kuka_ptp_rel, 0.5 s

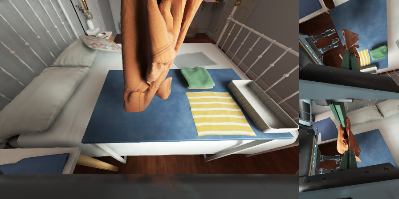R joints 127 29 -38 92 -65 100 -11, 455 -94 1230, -1 72 -69, 100 0 -1, 3. L joints 167 8 -90 63 -50 113 123, 451 29 1235, -1 0 -100, 85 -52 0, 3. Torso joints 337. Base. Head 0 52. Camera 212 0 1231, 62 0 -78, 0 -100 0

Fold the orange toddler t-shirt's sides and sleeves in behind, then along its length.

R: GRIP(3.4)
L: GRIP(4.1)
